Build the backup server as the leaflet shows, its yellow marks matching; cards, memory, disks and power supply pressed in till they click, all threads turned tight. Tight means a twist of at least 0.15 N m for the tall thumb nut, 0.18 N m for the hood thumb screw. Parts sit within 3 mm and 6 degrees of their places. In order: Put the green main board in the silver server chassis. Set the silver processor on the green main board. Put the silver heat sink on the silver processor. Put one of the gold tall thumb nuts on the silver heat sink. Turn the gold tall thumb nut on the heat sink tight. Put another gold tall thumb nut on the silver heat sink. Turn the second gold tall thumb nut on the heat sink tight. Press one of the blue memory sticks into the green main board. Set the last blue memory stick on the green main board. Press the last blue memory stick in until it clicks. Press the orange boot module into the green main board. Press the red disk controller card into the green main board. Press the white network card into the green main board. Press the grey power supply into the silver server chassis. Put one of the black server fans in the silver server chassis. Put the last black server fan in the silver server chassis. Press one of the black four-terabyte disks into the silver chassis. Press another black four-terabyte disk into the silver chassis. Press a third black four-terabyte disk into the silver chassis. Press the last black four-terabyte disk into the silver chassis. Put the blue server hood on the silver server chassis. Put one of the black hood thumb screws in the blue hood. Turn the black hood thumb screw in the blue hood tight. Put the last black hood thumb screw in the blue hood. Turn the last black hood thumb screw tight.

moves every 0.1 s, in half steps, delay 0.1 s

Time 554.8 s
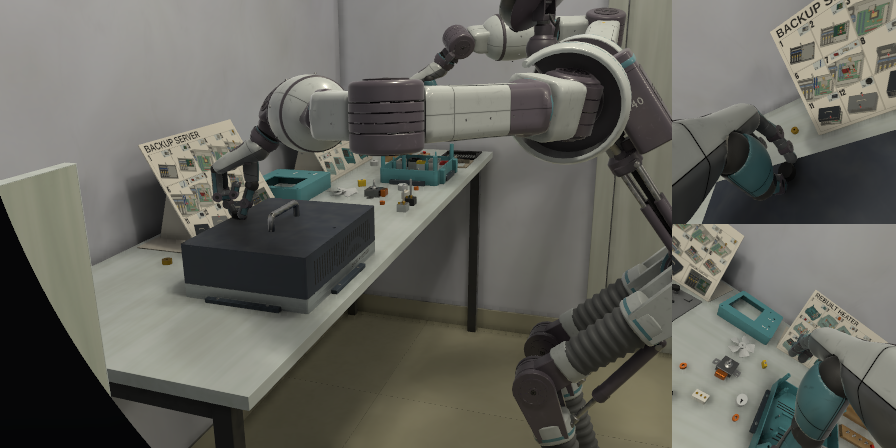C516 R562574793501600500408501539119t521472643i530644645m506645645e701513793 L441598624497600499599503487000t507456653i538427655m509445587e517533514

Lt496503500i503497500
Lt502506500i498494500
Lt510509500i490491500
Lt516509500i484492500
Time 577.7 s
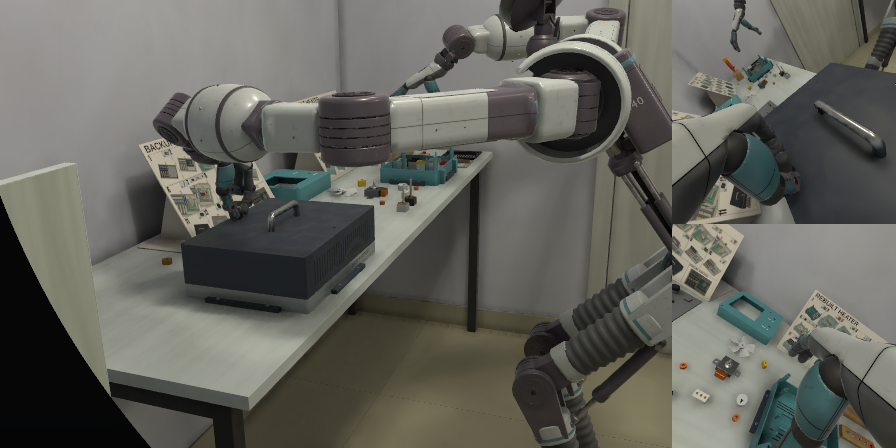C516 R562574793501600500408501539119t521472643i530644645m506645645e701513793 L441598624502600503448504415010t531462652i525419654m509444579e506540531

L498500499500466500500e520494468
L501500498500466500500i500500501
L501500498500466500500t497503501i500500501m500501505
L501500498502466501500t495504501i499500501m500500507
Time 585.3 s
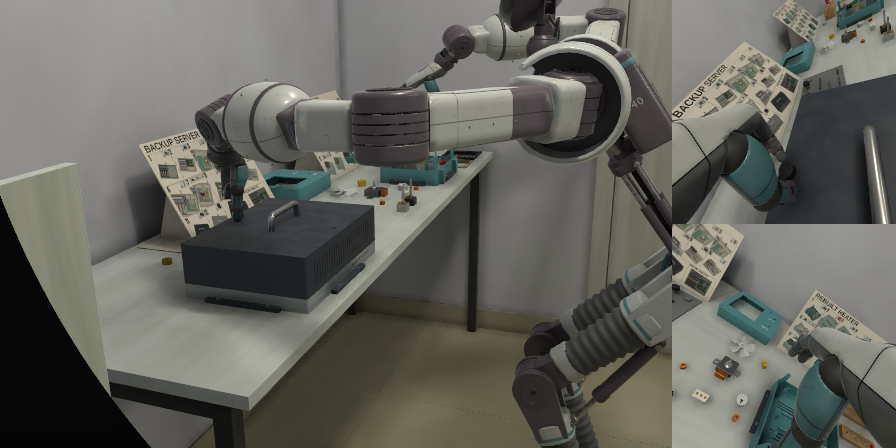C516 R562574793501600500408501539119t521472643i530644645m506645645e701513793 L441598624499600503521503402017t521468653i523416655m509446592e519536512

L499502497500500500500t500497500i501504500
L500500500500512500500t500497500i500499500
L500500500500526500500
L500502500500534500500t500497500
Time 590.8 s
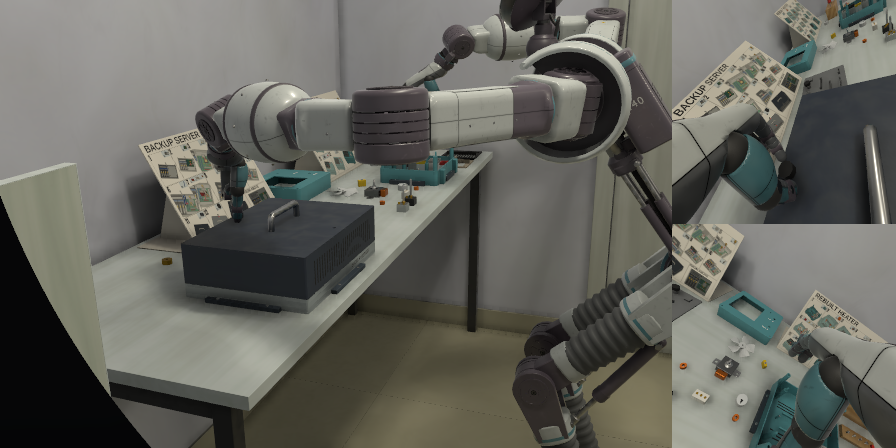C516 R562574793501600500408501539119t521472643i530644645m506645645e701513793 L441598624499600503522503403017t522467653i523415654m509446593e519536512

L500500500500516500500t499496500i500504500
L500500500500528500500t500497500i500501500
L500502500500534500500t500496500i500499500
L500502500500536500500t501496499i501505499
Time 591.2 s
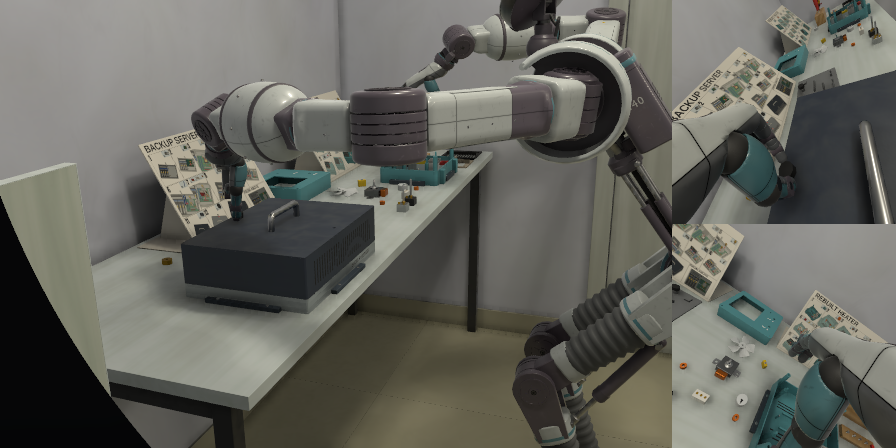C516 R562574793501600500408501539119t521472643i530644645m506645645e701513793 L441598624499600503512503401011t521463653i523418655m509446593e518537514

L499500502500536500500t501488496i502515496m500500497
L499500502498536499500t502479493i504524493m500501496e475500532
L499500502498536499500t501477492i504526492
L500498500498534499500m500500496
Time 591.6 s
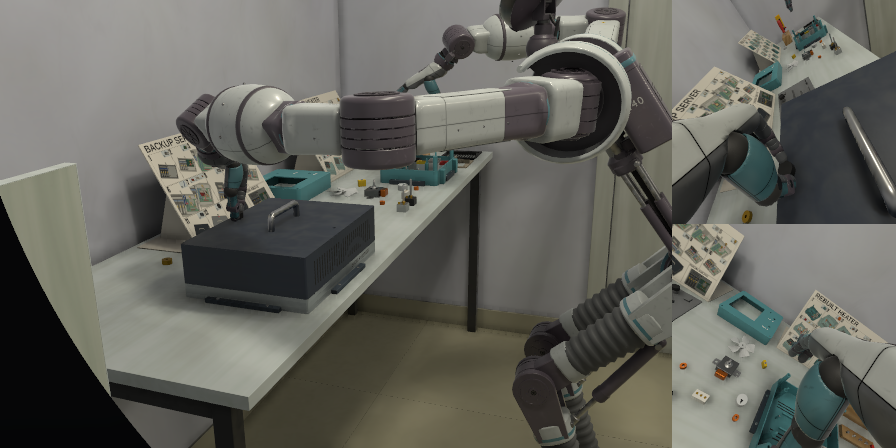C516 R562574793501600500408501539119t521472643i530644645m506645645e701513793 L441598624499600504486504401008t523460653i523419654m509446590e514538519

L500498500498522499500m500500496
Lt498477492m500500496
L503498499500502500500m500500496
hold
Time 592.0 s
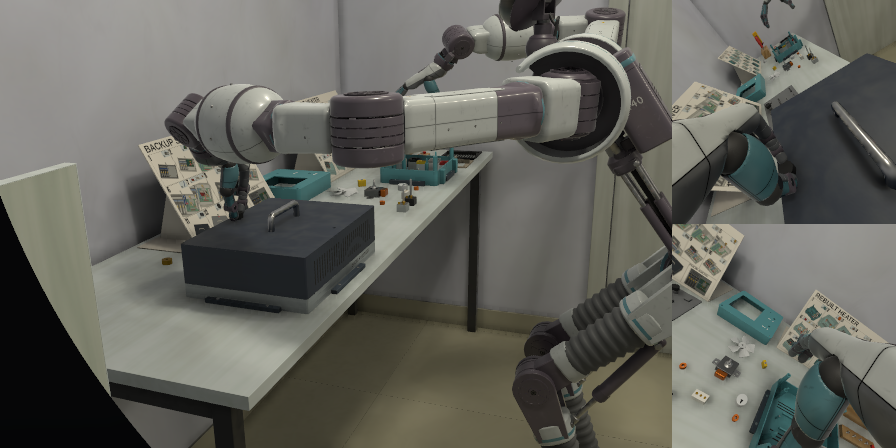C516 R562574793501600500408501539119t521472643i530644645m506645645e701513793 L440598624500600503471503404007t526460653i523419655m509446586e511539523

Lt496478492m500500496
L503500499498504499500
L503500499498514499500m500499497
L503500499500526500500
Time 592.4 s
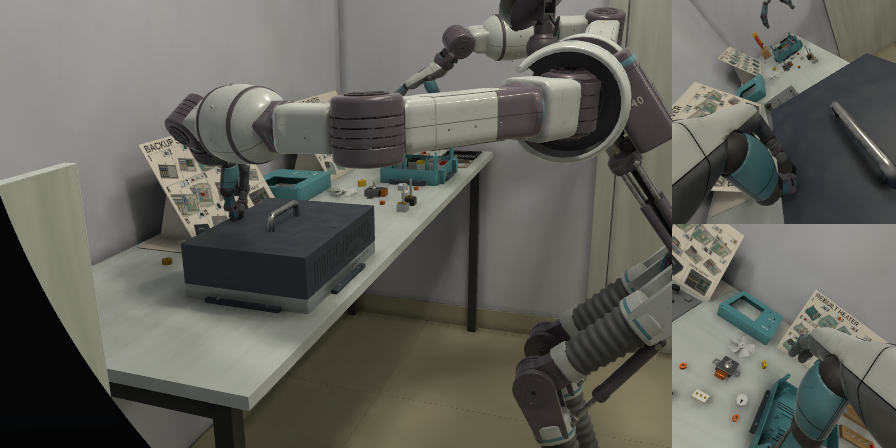C516 R562574793501600500408501539119t521472643i530644645m506645645e701513793 L440598624500600503470503405007t525460653i523419655m509446581e511539523

L503500499500534500500e477496533
L500500500498538499500t495478492i504525491m500499499
L499498502498538499500
L499498502498534499500
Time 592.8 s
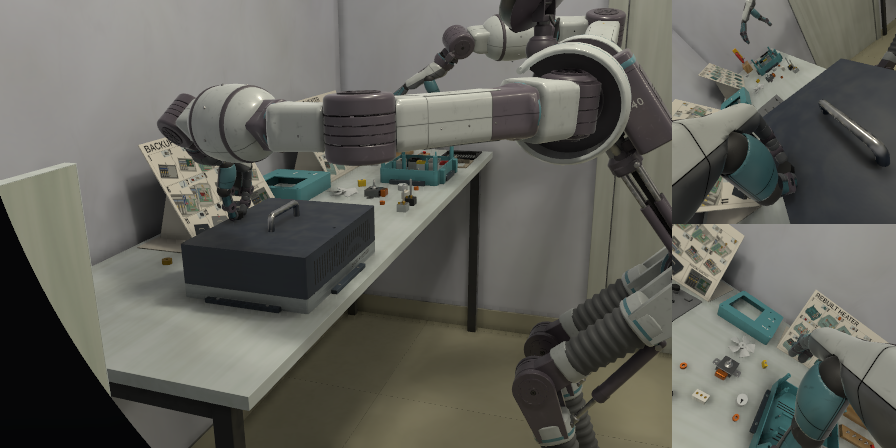C516 R562574793501600500408501539119t521472643i530644645m506645645e701514793 L441598623501600504451504413007t526459652i523419655m509445580e507539529

L499498502498522499500
hold
Lt493479492
hold
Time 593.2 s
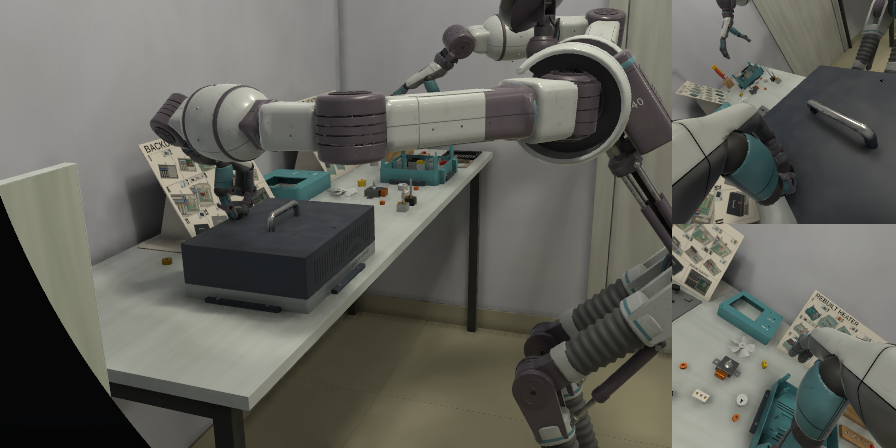C516 R562574793501600500408501539119t521472643i530644645m506645645e701513793 L441598623503600503438504422007t526459652i523420654m509444579e504539533

L500500500500500500500
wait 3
Lt495482494i504521493
Lt497493498i501509498
Lt500501500i500499500
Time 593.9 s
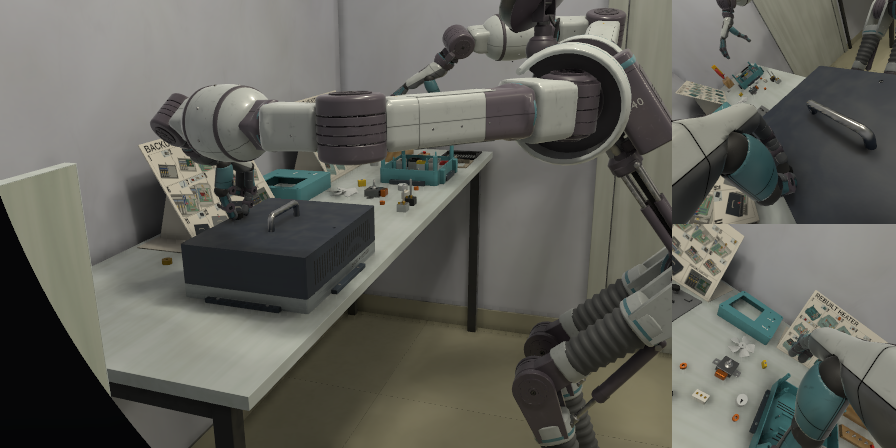C516 R562574793501600500408501539119t521472643i530644645m506645645e701513793 L441598623503600503438504422007t525459652i523420654m509444579e504539533

hold
Li500499500
Lt499500500
Lt499502500i500498500
Lt498503500i499497500
Lt498503500
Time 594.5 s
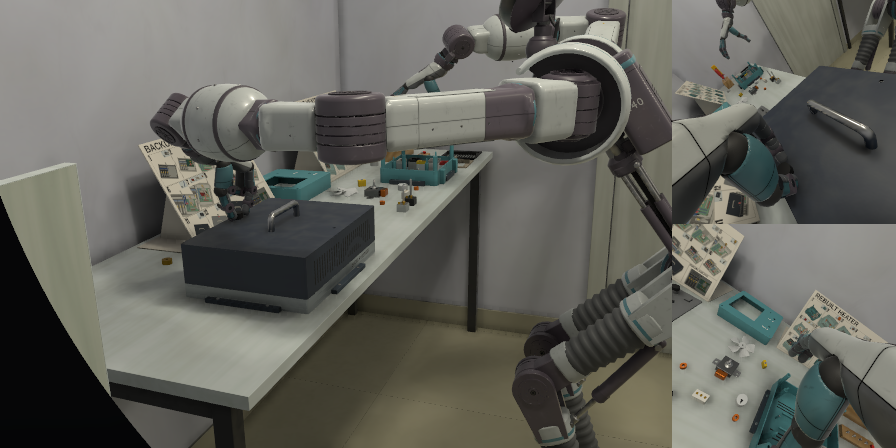C516 R562574793501600500408501539119t521472643i530644645m506645645e701513793 L441598623503600503438504422011t526462653i523418655m509444579e504539533

Li500499500
Lt499503500m500501504
L498490499t498504500m500501508
L497478501m500502509
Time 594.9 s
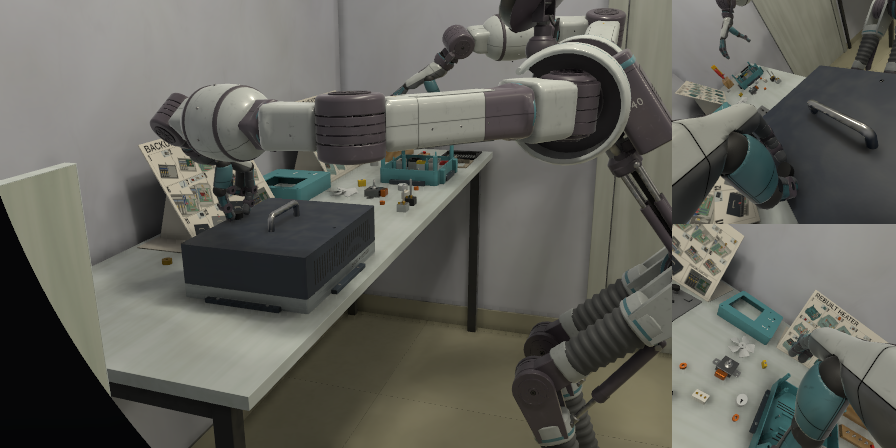C516 R562574793501600500408501539119t521472643i530644645m506645645e701513793 L441598624503600503438504422015t524465653i523415655m509445580e504539534

L497464501499500502500t498503500i500499500m499500508
L499460502m499500506
L500462500m500500503
L500468500m500499502
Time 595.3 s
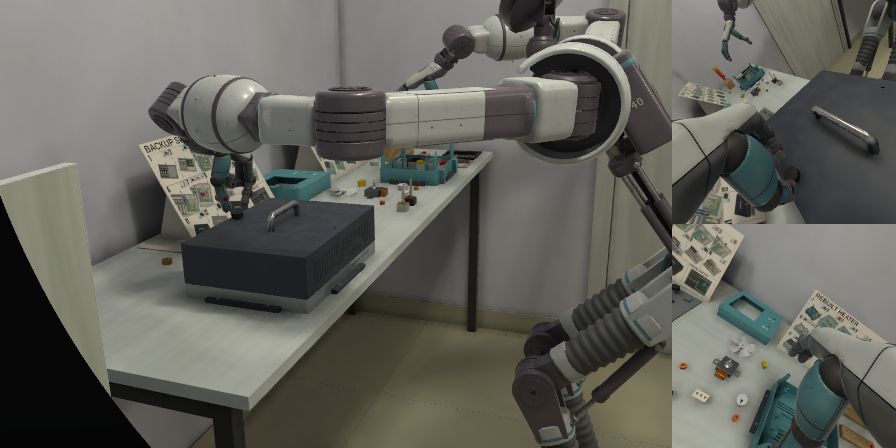C516 R562574793501600500408501539119t521472643i530644645m506645645e701513793 L441592624502600502437503422018t522469653i523415655m508446590e504537534

L500480500e499488502
L500492500m500499501e499490502
Lm500500501
hold
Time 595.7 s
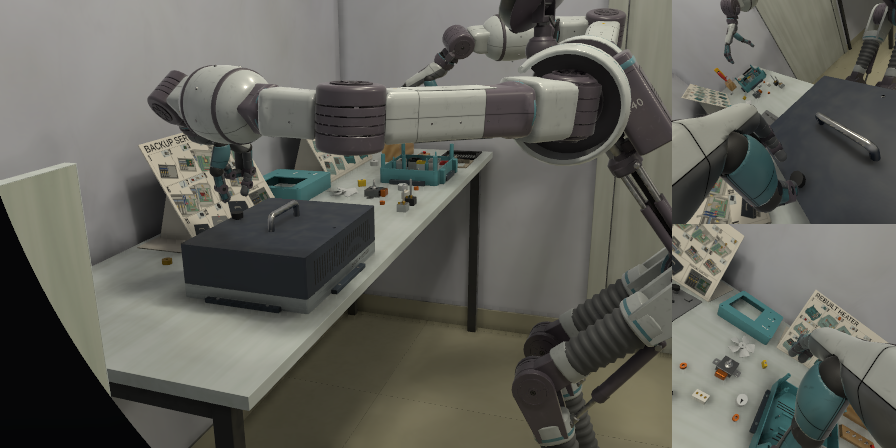C516 R562574793501600500408501539119t521472643i530644645m506645645e701514793 L441587624502600502438503422019t522469653i523414655m508445592e504535534

hold
hold
L500500500500494500500
L500502500500486500500
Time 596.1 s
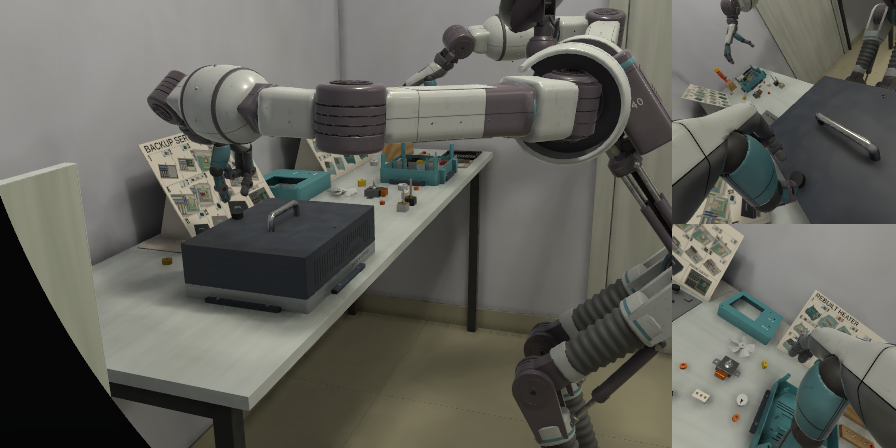C516 R562574793501600500408501539119t521472643i530644645m506645645e701513793 L441587624502600502438503422019t522469653i523414655m509446593e504535534

L500504500503476499500
L500506500503470499500
L501506498502466501500
L500506500502464501500e523498463
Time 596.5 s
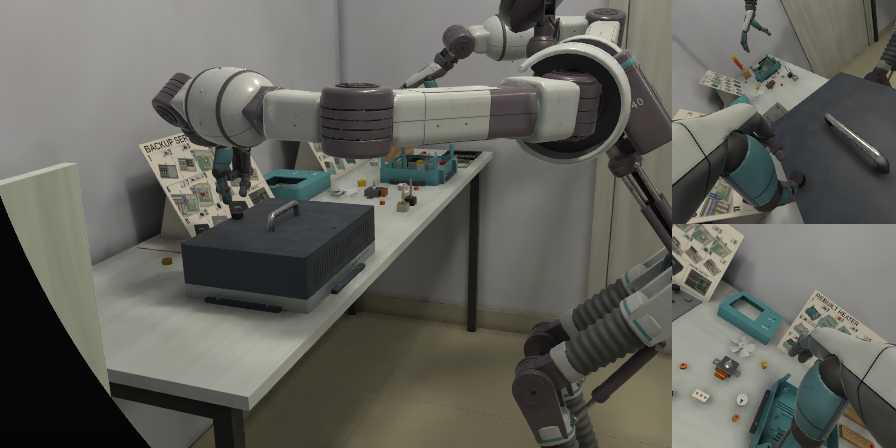C516 R562574793501600500408501539119t521472643i530644645m506645645e701513793 L441588624502600503453504412019t522469653i523414655m509446593e507536530

L502506501502462501500
L500506500503462499500
L501504498503462499500
L500506500502462501500
